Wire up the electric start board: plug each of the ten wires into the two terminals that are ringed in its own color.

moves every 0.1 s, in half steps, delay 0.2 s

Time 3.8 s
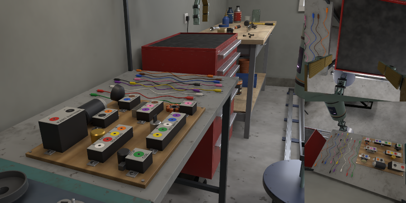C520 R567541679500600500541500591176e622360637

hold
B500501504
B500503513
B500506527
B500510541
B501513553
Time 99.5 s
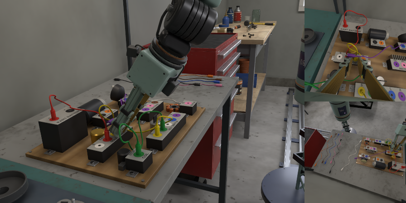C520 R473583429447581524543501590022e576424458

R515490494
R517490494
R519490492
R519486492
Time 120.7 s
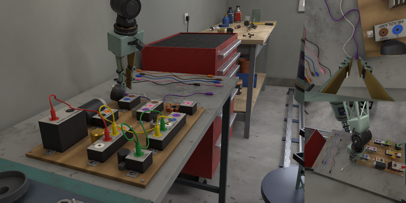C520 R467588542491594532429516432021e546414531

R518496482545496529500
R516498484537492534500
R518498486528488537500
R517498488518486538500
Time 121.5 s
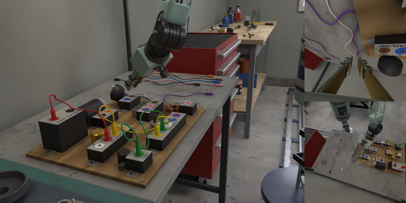C520 R474586536453562563426512433021e551422499

R513502491
R507502493500498504500
R502502496
hold
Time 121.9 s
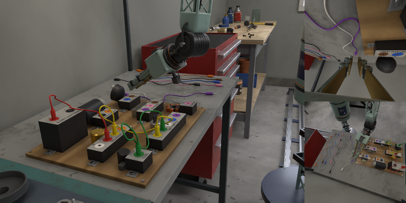C520 R477586534438554557432499427021e552424496

hold
hold
hold
hold
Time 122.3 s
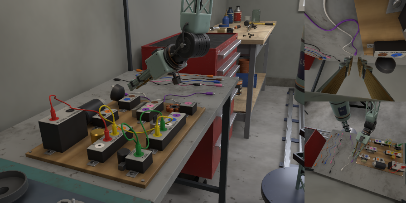C520 R477586534438554557432499427021e552425495

R495504506
R487510513502502500500
R476522522502504500500
R471530527500506500500
R473532527500504500500
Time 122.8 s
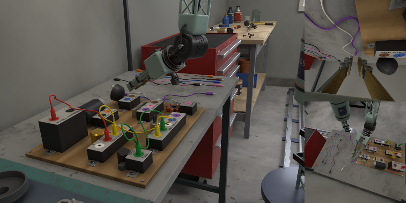C520 R476587535439554558431500427021e551426496

R480528520
R489522511
R493514505
R496506504
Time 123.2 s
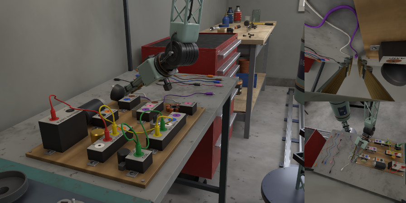C520 R471594540441554560429501429021e546432499

R498504502
hold
hold
hold
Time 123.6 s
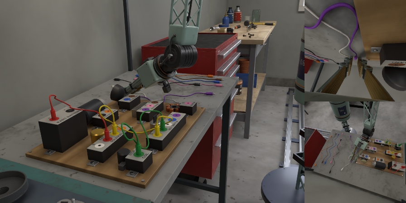C520 R470595541440554560429500429021e545435500

R500500500500500500478
hold
hold
hold
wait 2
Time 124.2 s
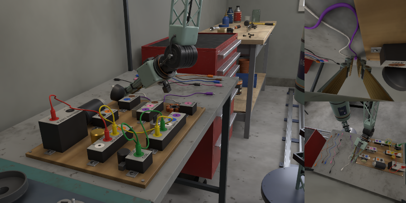C520 R470595541440554559430500429012e545435500

hold
hold
R500488500
R500476498498502500500
R507452493493506493500
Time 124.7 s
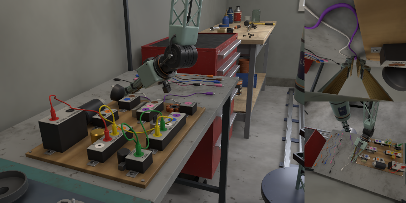C520 R470595541440554559430500429011e545435500

R516434486486510484500
R533430473476516477500
R544438460471518473500
R545450456469518473500
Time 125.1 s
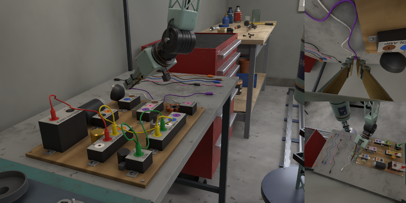C520 R472584539446561558427500432011e550424502

R543460456469518473500
R538470460467518474500
R534474459468518477500
R530476461468516479500
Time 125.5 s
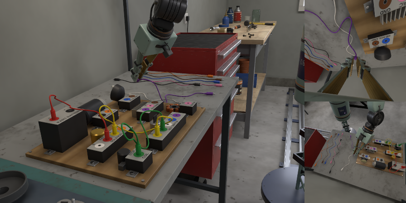C520 R481575530464579549419500441011e560404506

R525482458468516479500
R521484458466516480500
R519486456466516482500
R519488456466516482500
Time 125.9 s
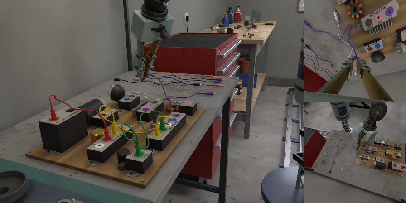C520 R487570522481592535413501451011e564394513

R517492454464516482500
R513494451462516482500
R512494447459516484500
R508496445457518485500
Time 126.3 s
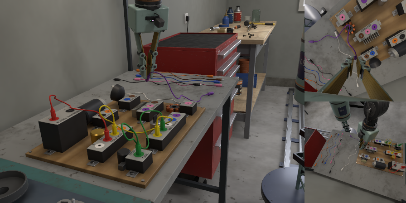C520 R491568512495599515408501462011e565391519

R506500440453520487500
R505504436451520487500
R499506432451520489500
R492510427451520489500
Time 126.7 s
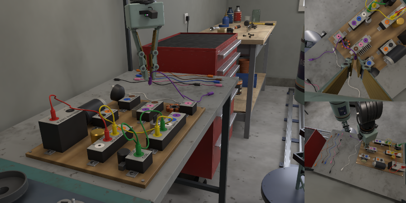C520 R493567501504599488403501474011e563391526

R484516424450520493500
R479524429454518495500
R482534446464514498500
R487536466476508499500
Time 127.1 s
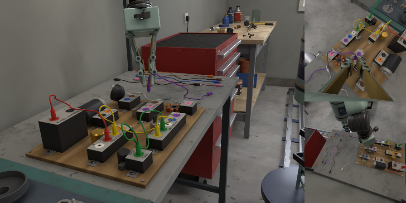C520 R491570486507591458401501487011e557398532

R494530483
R499522494
R500512500
R500508500500502500500
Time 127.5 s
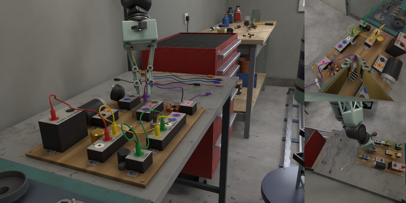C520 R489576479505584446400501491011e550407535

hold
hold
hold
hold
hold
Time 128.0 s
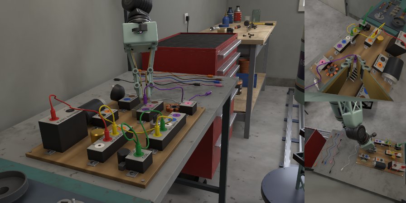C520 R489577479505584446400501492011e549408535

R500506504498500500500
R499512506
R500514504
R500510498
R500508496
R500508496
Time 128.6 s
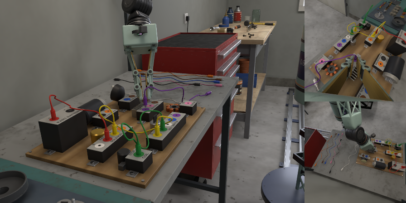C520 R489579480505583445400501492011e548410536

R500508498
R500510498
R500514498
R500516500
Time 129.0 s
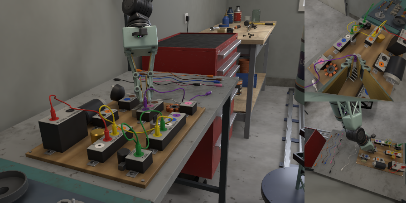C520 R489581480505583445400501492011e548411535

R500518498
R500522498
R500524498
R502526498
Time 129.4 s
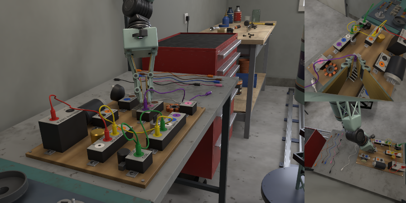C520 R489582480505583444400501492011e547412536

R502522498
R502518498
R502512498
R502506498
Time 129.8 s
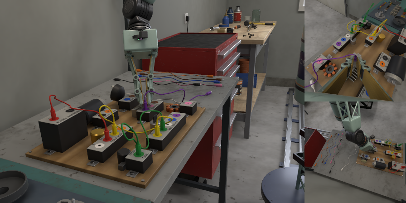C520 R489583480505582443400500492011e546413536

R502504498
hold
hold
R500502500500500498510
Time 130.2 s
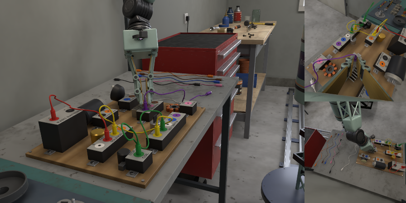C520 R489583480505583445400500492011e547412535

R500500500
hold
hold
hold
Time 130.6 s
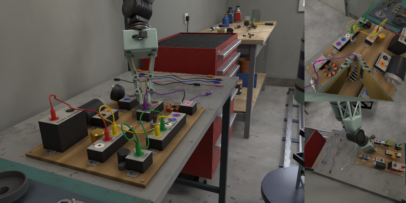C520 R488583480505583445400501492011e547413535

R500498500
hold
R500500500
hold
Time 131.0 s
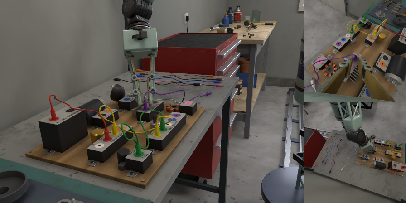C520 R489583479505583445400501492021e547412535

hold
R499490506
R501478514
R503456526504502498500
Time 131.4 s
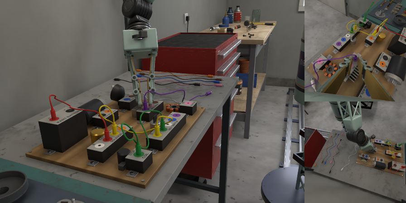C520 R489583479505583445400501492021e547412535

R510444537511504495500
R525446547521510490500
R541458551532516485500
R549474545540518482500
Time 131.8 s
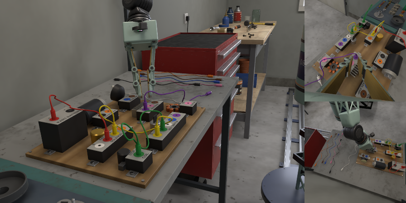C520 R489575485505585447400502494021e551405538

R552486542542518480500
R548498539542520480500
R550502538543520478500
R551502536545520479500
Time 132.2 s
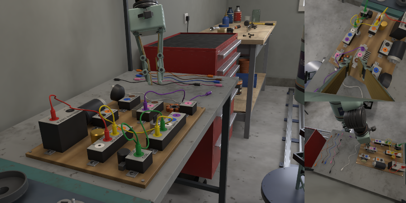C520 R499569494509594467401513509021e559394534

R548506537546520479500
R548508539546520479500
R548510539546520479500
R546510537546520479500
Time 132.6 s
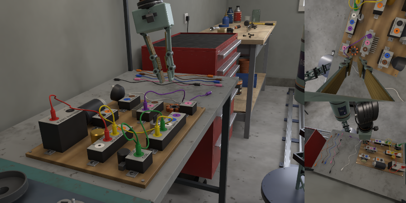C520 R509569502519598492407521529021e562392526

R548512537549522477500
R548514539549522477500
R548518541546522479500
R550520543546520479500
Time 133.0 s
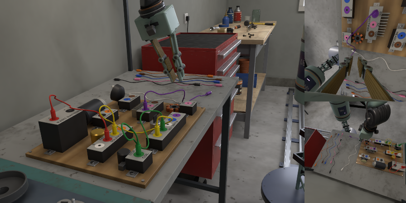C520 R519571510534593517416522550021e559399517

R550524543546520479500
R552528544547522477500
R555534546545522479500
R551540546540520480500
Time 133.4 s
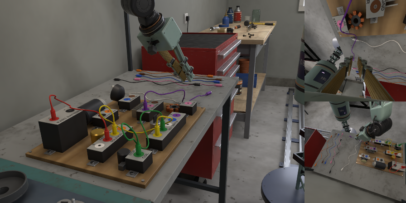C520 R529575519550578537428514568021e552413510

R544540537534514483500
R531536525523510488500
R521526514513504493500
R511516509
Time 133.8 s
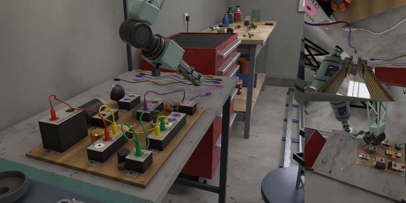C520 R539582528565559547440502580021e544432508

R504510502
R502504500
hold
R500500500
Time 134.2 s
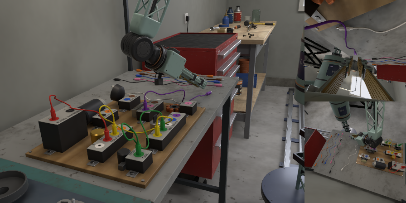C520 R542586530568554549442500581021e541439507

hold
hold
hold
R508504503500496500500
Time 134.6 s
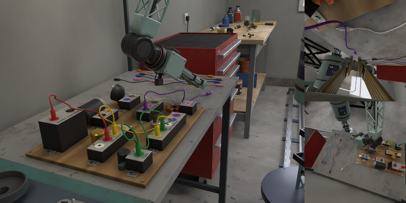C520 R542586530568554549442500581021e541438507

R515510506500490500500
R527518511500480500500
R531528513500474500500
R531530515500478500500
